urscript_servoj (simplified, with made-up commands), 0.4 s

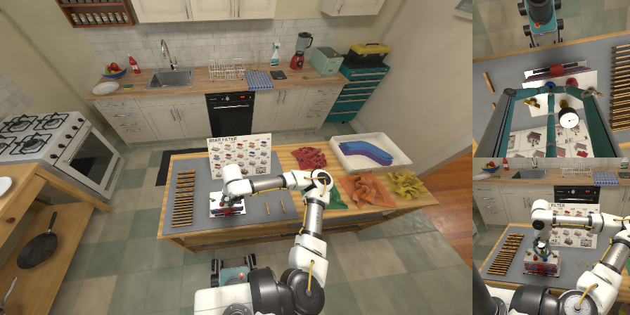R joints 96 34 -81 131 97 -95 48, 429 -22 152, 3 4 -100, 64 76 5, 6, tips 0 -11 199, 6 4 200, -8 5 200. Torso joints 343. Base. Camera 89 -15 1001, 60 -7 -80, -11 -99 0
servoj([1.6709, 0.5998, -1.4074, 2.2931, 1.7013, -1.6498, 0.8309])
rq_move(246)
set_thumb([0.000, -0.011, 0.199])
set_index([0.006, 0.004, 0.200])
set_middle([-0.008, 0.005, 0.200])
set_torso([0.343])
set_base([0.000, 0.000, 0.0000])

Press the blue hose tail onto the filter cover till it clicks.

servoj([1.6733, 0.6001, -1.4046, 2.2942, 1.7047, -1.6508, 0.8322])
rq_move(243)
set_thumb([0.000, -0.012, 0.199])
set_index([0.008, 0.005, 0.200])
set_middle([-0.010, 0.005, 0.200])
